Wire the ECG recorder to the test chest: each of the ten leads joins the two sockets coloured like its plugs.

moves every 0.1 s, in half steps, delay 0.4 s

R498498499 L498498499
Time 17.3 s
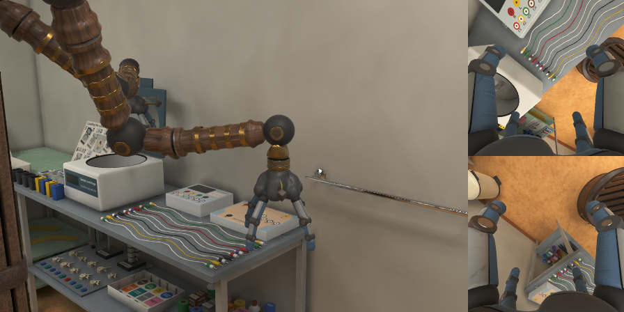C514 R527633567500600500430500571195t500390679i609500679m500609679r391500679e424569585 L396605753500600500570500429196t500610679i610500679m500390679r390500679e401543649

hold
L498500496 B501501500
L497500490 B502502500
L498498489 B503503501
L498498489 B504503501
L498500486 B505504501
L499500484 B506505501
L498498482 B507506501
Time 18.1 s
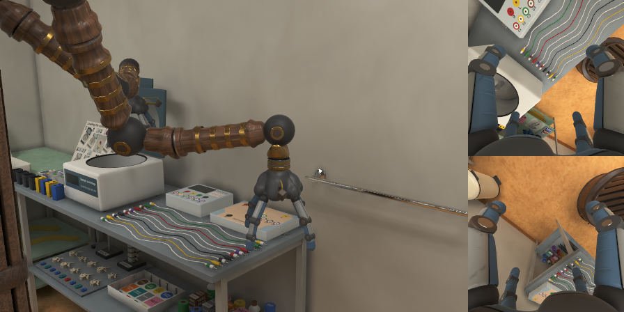C514 R527633568500600500430500571195t500390679i609500679m500609679r391500679e424568586 L396605752500600500570500429196t500610679i610500679m500390679r390500679e401543649

L498498479 B508506501
L499500477500502500500 B509507501
L500500473 B509508502
L498500472 B510508502
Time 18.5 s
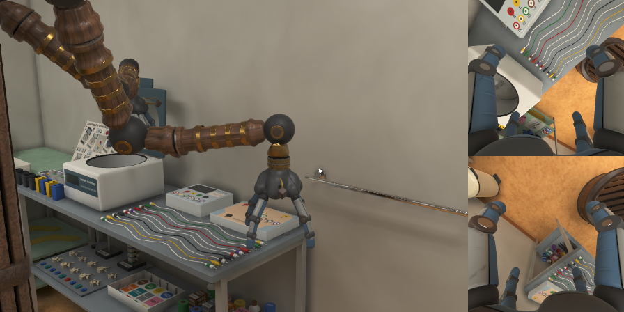C514 R527633572500600500430500571195t500390679i609500679m500609679r391500679e425568589 L396605753500600500570500429196t500610679i610500679m500390679r390500679e401544649

L498500472 B511508502
L499498470 B511509502
L501500467 B511510502
L499500467 B512510502
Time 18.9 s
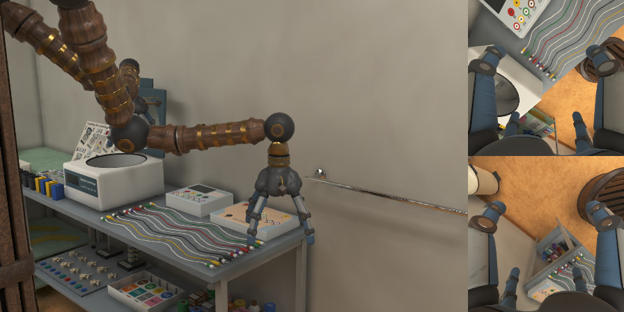C514 R528633578500600500429500571195t500390679i609500679m500609679r391500679e425568595 L396605753500600501570500429196t500610679i610500679m500390679r390500679e401546648

L499498467498502499500 B513510502
L500498466 B513510502
L500500466 B513511502
L500500466 B513511502
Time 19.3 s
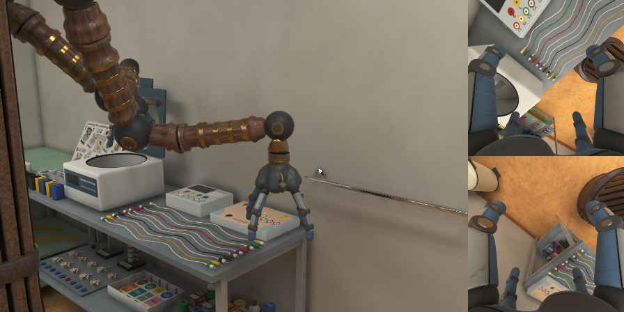C514 R529633587500600500429500570195t500390679i609500679m500609679r391500679e426568602 L396605753500600501570500429196t500610679i610500679m500390679r390500679e400548649

R496498499 L498498464 B513511502
L498498464500502500500 B512510502
L500500466e501500471 B512510502
L500500466 B512510502
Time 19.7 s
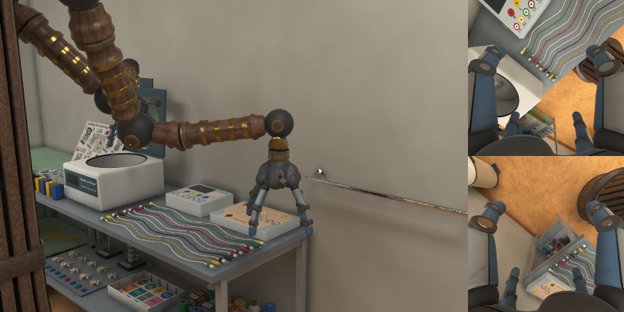C514 R529633594500600500429500570195t500390679i609500679m500609679r391500679e426568610 L396605753500600500570500429196t500610679i610500679m500390679r390500679e399550649

L501498467 B512510502
L500500468 B512510502
L499500470499502502500 B512510502
L498500472 B511509502
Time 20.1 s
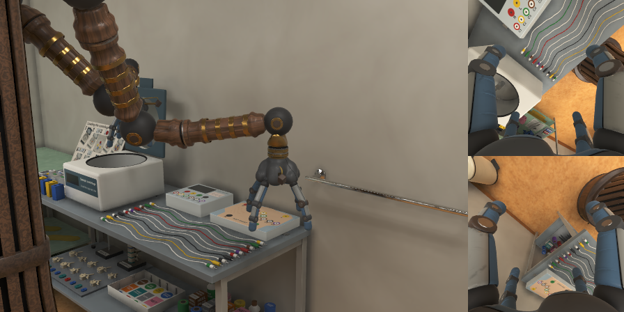C514 R530633602500600500428500570195t500390679i609500679m500609679r391500679e426568617 L396605752501600501570500429196t500610679i610500679m500390679r390500679e399551649

L498500472 B510508502
L498498472 B509508502
L498498474 B509507502
L498498479 B508507501
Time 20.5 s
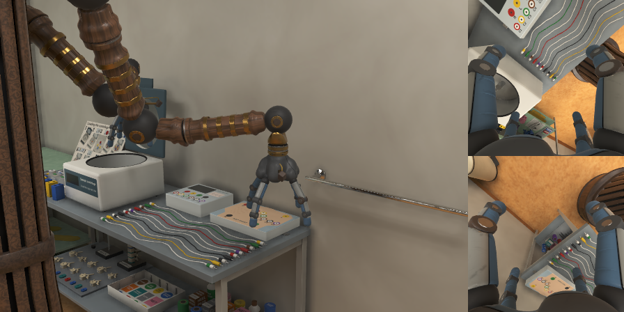C514 R530633610500600500428500569195t500390679i609500679m500609679r391500679e427568624 L396605753500600501570501428196t500610679i610500679m500390679r390500679e398552650

L498500482 B507506501
L500500483 B506505501
L496498485 B506504501
L498498486498502499500 B505504501
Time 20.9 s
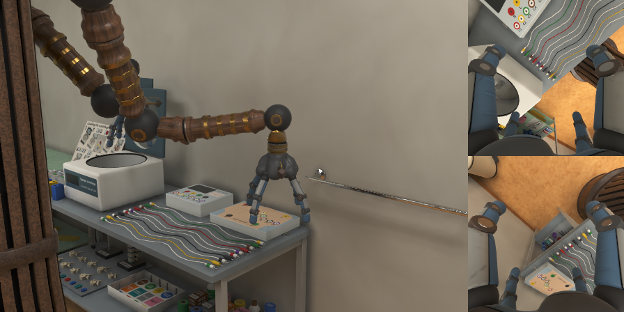C514 R530633616500600500427500569195t500390679i609500679m500609679r391500679e427568630 L396605753500600501570500429196t500610679i610500679m500390679r390500679e397553650

L500500490 B503503501
L497500493500500500500 B502502500
hold
hold
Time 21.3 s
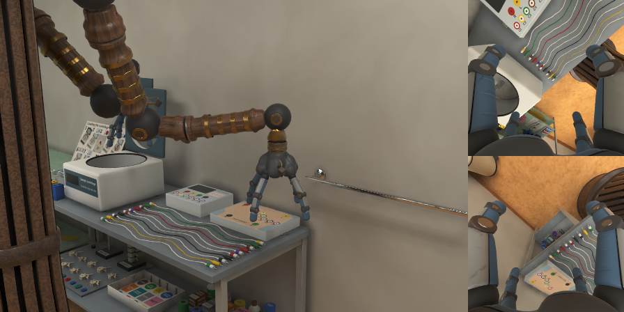C514 R531633620500600500427500568195t500390679i609500679m500609679r391500679e427568633 L396605753500600500570500429196t500610679i610500679m500390679r390500679e396553650

hold
hold
hold
hold
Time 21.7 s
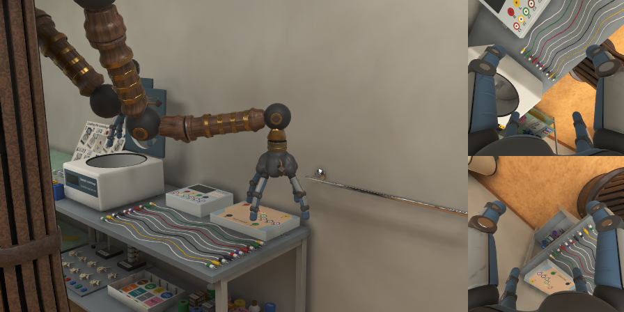C514 R531633621500600500427500568195t500390679i609500679m500609679r391500679e427568634 L396605753500600500570500429196t500610679i610500679m500390679r390500679e396553650

L496498502
L494494508503502500500
L493486520506504499500e492508514
L491478530510506497500e487516522
L488472541512508496500e483520527
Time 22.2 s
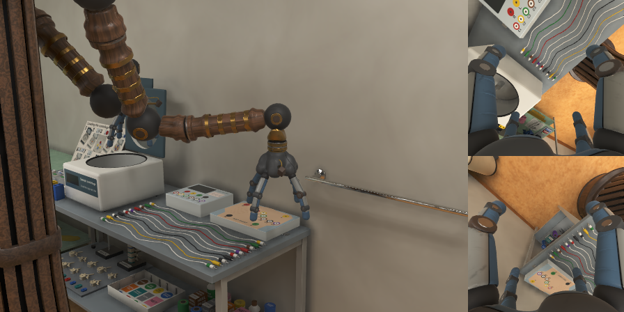C514 R531633621500600500427500568195t500390679i609500679m500609679r391500679e427568634 L396605753500600500570500429196t500610679i610500679m500390679r390500679e396553650

L488466548515510496500e477524533
L489460554517514497500e470526535
L488456555520518497500e465530536
L489450554521520498500e459532537
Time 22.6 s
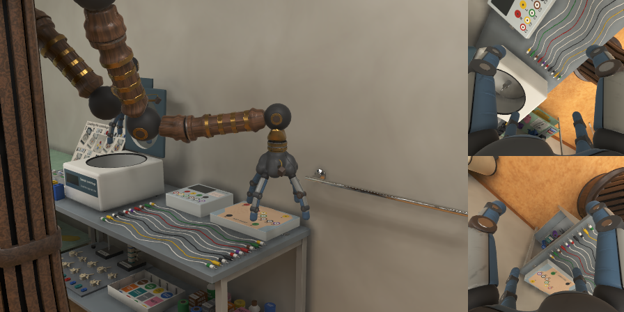C514 R531633621500600500427500569195t500390679i609500679m500609679r391500679e427569634 L395601759501600507567504426196t500610679i610500679m500390679r390500679e393556654

L490448549523522499500e454534538
L492450543523524499500e447534536
L493452534522528501500e443534536
L496456527520530502500e440534533
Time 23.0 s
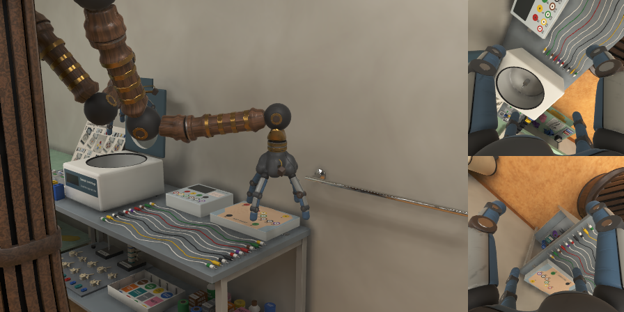C514 R531633621500600500427500568195t500390679i609500679m500609679r391500679e427568634 L393591772504598520557514419196t500610679i610500679m500390679r390500679e386562662

L498464516519530504500e438532529
L501470506517532504500e436528526
L504476498514532505500e436526521
L503484492511530505500e439522518
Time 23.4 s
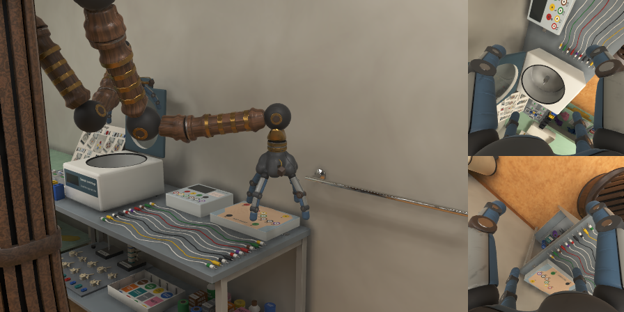C514 R530633621500600500427500568195t500390679i609500679m500609679r391500679e427568634 L392580780508594534539528412196t500610679i610500679m500390679r390500679e373570669

L503492485508530506500e445520512
L502496480507528505500e448516508
L502500477507524505500e455514505
L502502477504520505500e463510504
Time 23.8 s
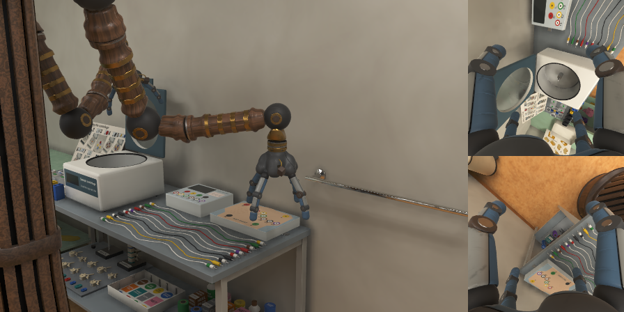C514 R530633621500600500427500568195t500390679i609500679m500609679r391500679e427568634 L394575781513590541516539409196t500610679i610500679m500390679r390500679e359576674

L501504481502518504500e472506505
L500504486500514503500e480502503
L499502487499508502500
hold
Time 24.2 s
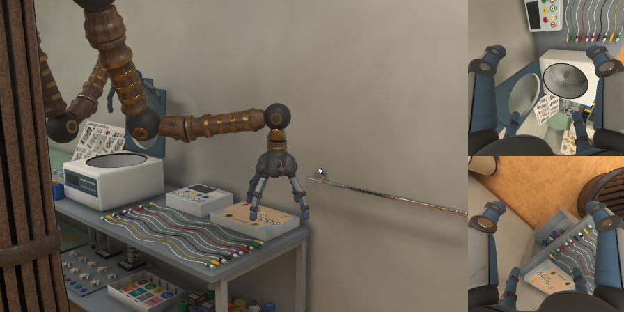C514 R530633621500600500427500568195t500390679i609500679m500609679r391500679e427569634 L395575776516589542497543410196t500610679i610500679m500390679r390500679e348579675

L500500497
hold
hold
hold
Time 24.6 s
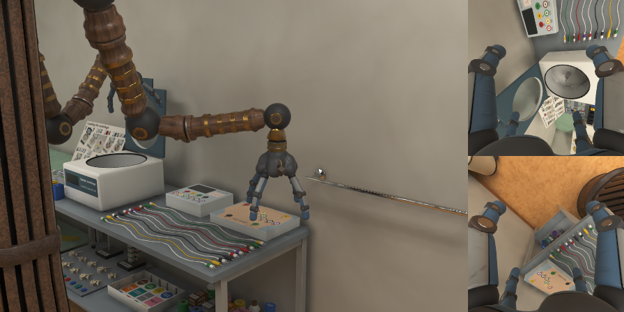C514 R530633621500600500427500568195t500390679i609500679m500609679r391500679e427568634 L395576774518589541490543410196t500610679i610500679m500390679r390500679e344580675

hold
hold
L495498497
hold
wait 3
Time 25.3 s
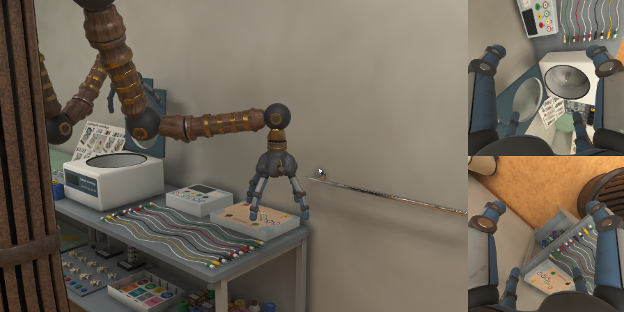C514 R530633621500600500427500568195t500390679i609500679m500609679r391500679e427568634 L395576774518590541490543410196t500610679i610500679m500390679r390500679e344580675

L498498499
L503496500501502498500
L507496497501504498500
L511496498500504497500
L516494499501504496500
L518492498501506496500e509498509
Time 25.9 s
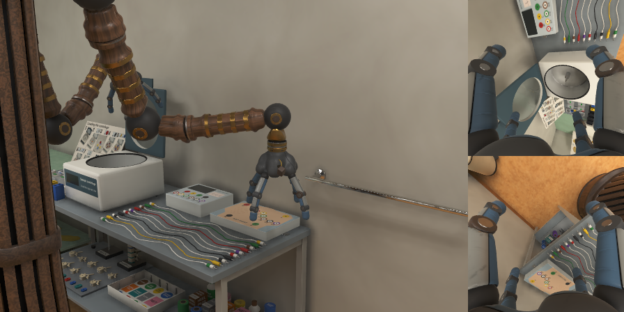C514 R530633621500600500427500568195t500390679i609500679m500609679r391500679e427568634 L396575774518589541489543410196t500610679i610500679m500390679r390500679e344580675

L521490498499508494500e510498510
L523488499500508493500e515496510
L530486499500508493500e516494509
L532484500501510491500e516494512
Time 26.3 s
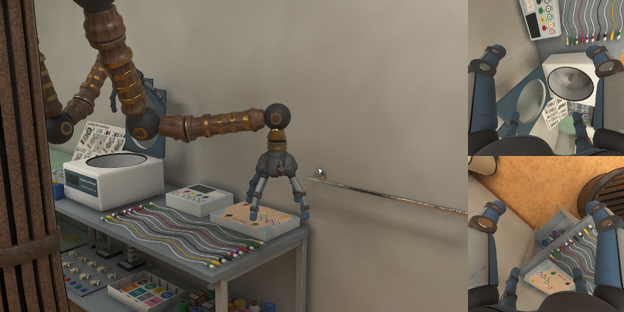C514 R530633621500600500427500568195t500390679i609500679m500609679r391500679e427568634 L400574774522589540487544411196t500610679i610500679m500390679r390500679e345579676

L534480500500512490500e518494513
L536478498500512490500e518494515
L540476499502512490500e518494515
L542474500504514488500e517494517
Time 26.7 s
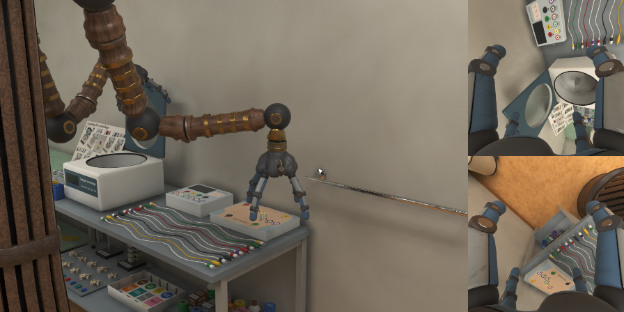C514 R530633621500600500427500568195t500390679i609500679m500609679r391500679e427568634 L406572774529587539484544412196t500610679i610500679m500390679r390500679e348579678

L543470501504516488500e518492520
L544466499504516488500e518490523
L544462499502516487500e517488524
L544460499504516488500e518488527
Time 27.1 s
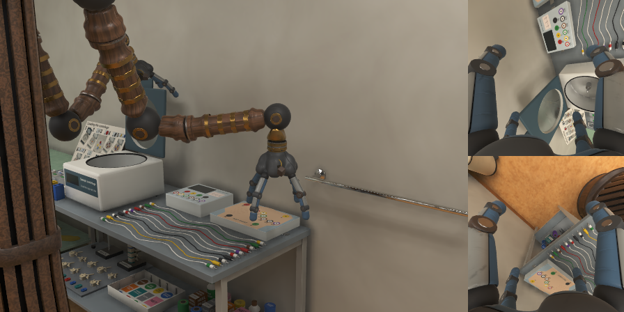C514 R530633621500600500427500568195t500390679i609500679m500609679r391500679e427569634 L416567774539585536479547414196t500610679i610500679m500390679r390500679e351577681

L544458499505518486500e516488529
L544454499505520486500e515488530
L543452501506518487500e513488534
L540450502508518486500e512488535
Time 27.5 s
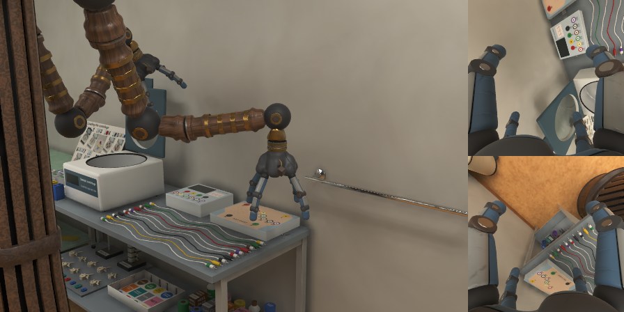C514 R531633621500600500427500568195t500390679i609500679m500609679r391500679e427568634 L427559774550580533472551418196t500610679i610500679m500390679r390500679e355575686

L539448500508520486500e511488537
L537446499508520486500e508484540
L534448500508520489500e504484542
L531446497510522490500e503482544
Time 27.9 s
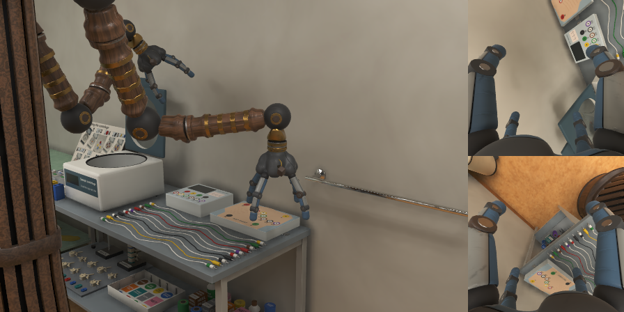C514 R530633621500600500427500569195t500390679i609500679m500609679r391500679e427569634 L437548774562573528466557425196t500610679i610500679m500390679r390500679e358573693

L528446495510522490500e501482544
L525448496510522490500e497482547
L522452496510522490500e494482547
L518452495509520491500e490482549
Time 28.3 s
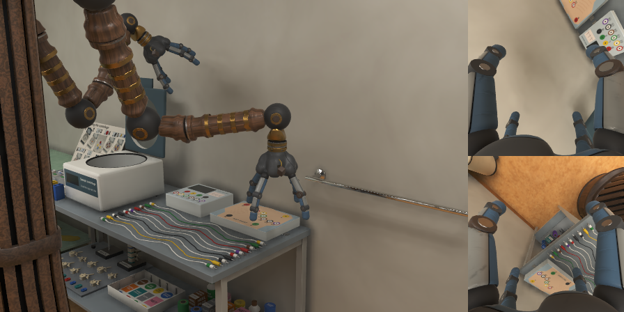C514 R531633621500600500427500568195t500390679i609500679m500609679r391500679e427568634 L446537774571566522460565435196t500610679i610500679m500390679r390500679e359569702

L513458495507520493500e485482548
L509460494509522494500e483480549
L507464493509522494500e481480548
L505468493508520496500e477480547
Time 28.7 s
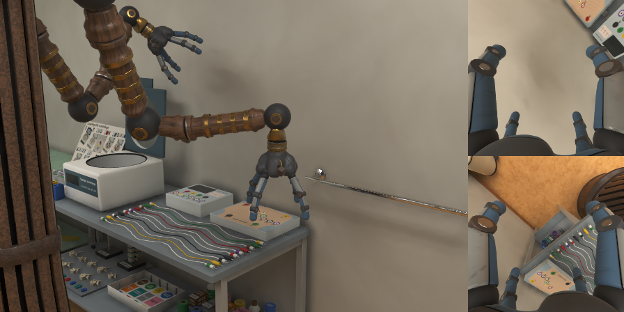C514 R530633621500600500427500568195t500390679i609500679m500609679r391500679e427569634 L452526773578560515455572447196t500610679i610500679m500390679r390500679e358565712

L500474493507520497500e474480548
L496480492508520499500e469478547
L493484493507520500500e465478546
L489490492504518501500e464478543
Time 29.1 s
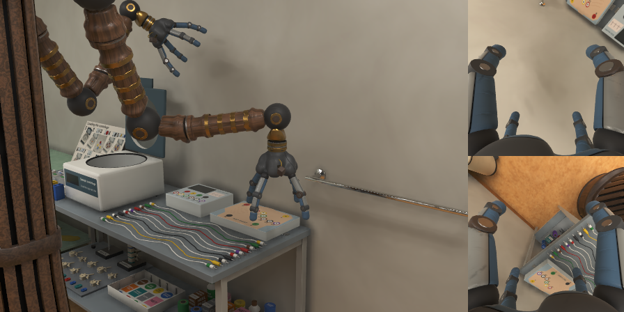C514 R530633621500600500427500568195t500390679i609500679m500609679r391500679e427568634 L454518772582557506450576459196t500610679i610500679m500390679r390500679e353561723

L485494494503518502500e461478541
L483500493503518502500e460478540
L482502495503518502500e458478539
L479508495501516506500e456478538
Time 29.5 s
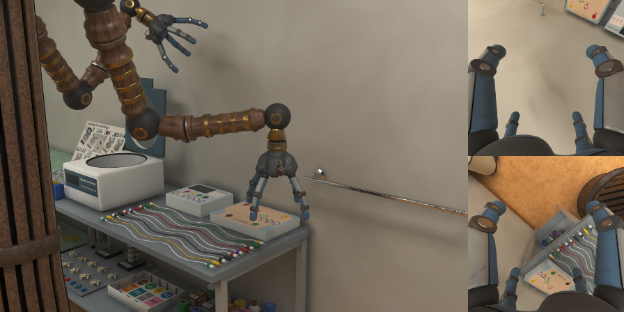C514 R530633621500600500427500568195t500390679i609500679m500609679r391500679e427568634 L453515770582557498445578471196t500610679i610500679m500390679r390500679e346557732

L475512494501514506500e454476534
L472516495498514506500e452478530
L471516496498514506500e453476528
L468518497497514508500e452476527
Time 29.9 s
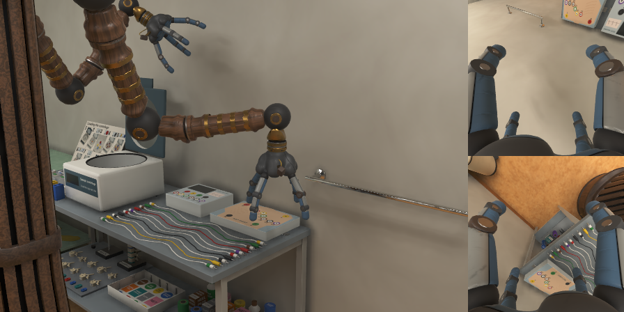C514 R530633621500600500427500568195t500390679i609500679m500609679r391500679e427569634 L450516769579560489439577480196t500610679i610500679m500390679r390500679e336552740

L466522496495512507500e451476524
L465524497494510508500e452478523
L465524497494510508500e455478519
L463526496493508507500e454478517
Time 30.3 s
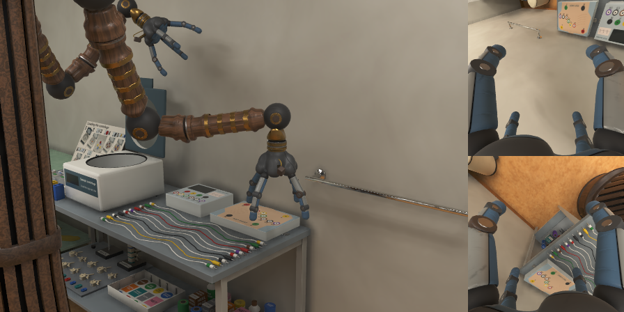C514 R530633621500600500427500568195t500390679i609500679m500609679r391500679e427568634 L443520769575563480434574486196t500610679i610500679m500390679r390500679e325548746

L463524496493508507500e454478514
L462524498493506507500e458480512
L462524498493506507500e460480511
L463524496493506507500e461482510
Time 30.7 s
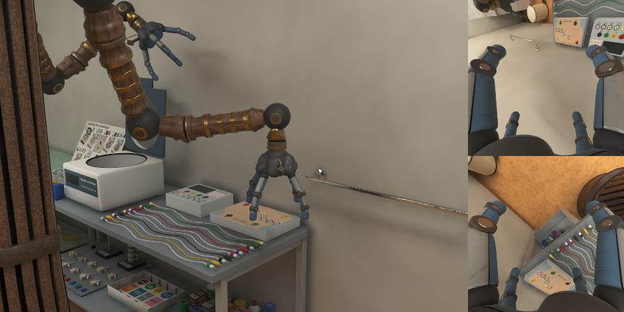C514 R530633621500600500427500568195t500390679i609500679m500609679r391500679e427568634 L436526768570566472429570487196t500610679i610500679m500390679r390500679e313544749

L465522497493504507500e463480508
L465522497493504507500e465482507
L468520497492502504500e468484504
L471518496492502504500e470486504
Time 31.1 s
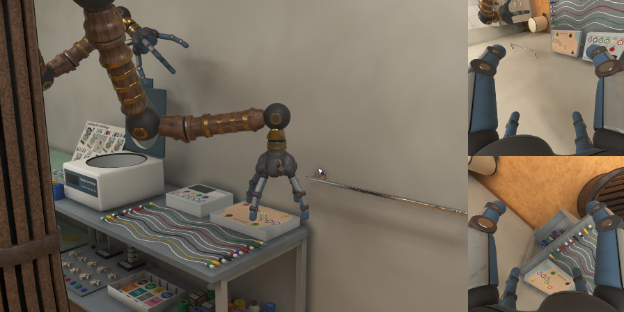C514 R530633621500600500427500568195t500390679i609500679m500609679r391500679e427568634 L427532768565567466426565486196t500610679i610500679m500390679r390500679e303541750

L471516496494502505500e475484504
L473516496494502505500e478488504
L478512497495502504500e482488502
L481510496495500504500e484490501
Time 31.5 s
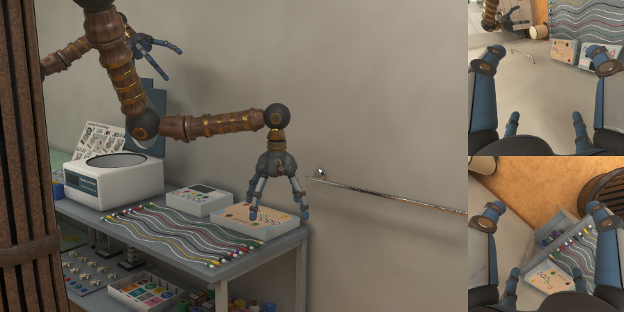C514 R530633621500600500427500568195t500390679i609500679m500609679r391500679e427568634 L420537768562567461423562484196t500610679i610500679m500390679r390500679e295538751

L483508496496500502500e486490502
L486508495496500502500e490492503
L488504496e495494504
L493502495499500502500e498496503
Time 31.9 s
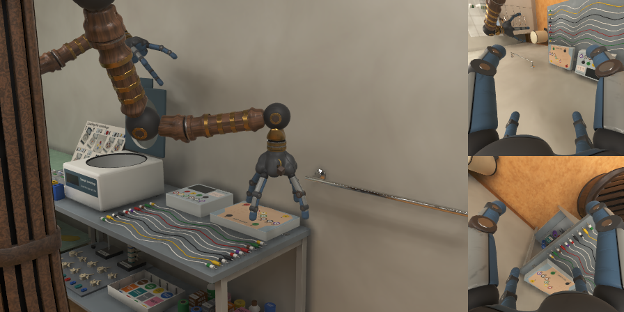C514 R530633621500600500427500568195t500390679i609500679m500609679r391500679e427568634 L415541768560567457421559481196t500610679i610500679m500390679r390500679e290536750

L496500495e502496504
Le505496503
hold
hold
